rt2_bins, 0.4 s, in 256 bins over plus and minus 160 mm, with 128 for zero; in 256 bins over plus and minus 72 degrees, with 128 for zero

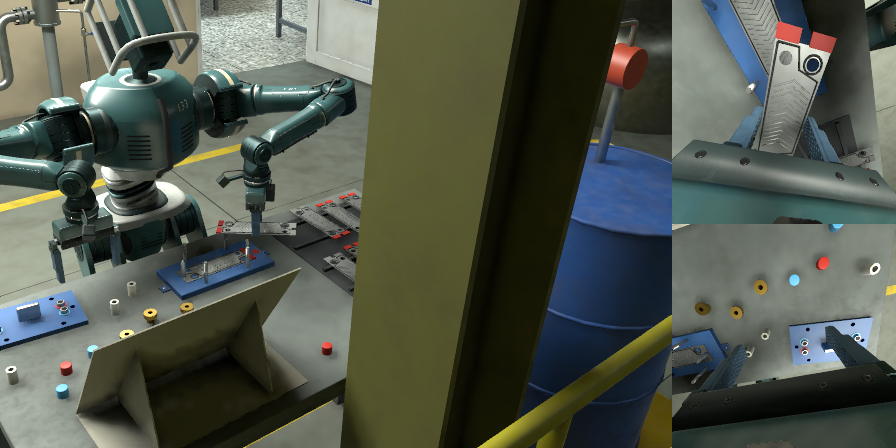R 359 -302 169, 1 0 -100, 0 -100 0, 110. L 317 151 106, 0 1 -100, -79 62 1, 58. Base. Camera 1640 -743 1041, -65 57 -50, 63 77 6

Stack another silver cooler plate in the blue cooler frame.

0 128 128 128 128 128 128 0 115 57 126 128 128 182 133 128 128 128
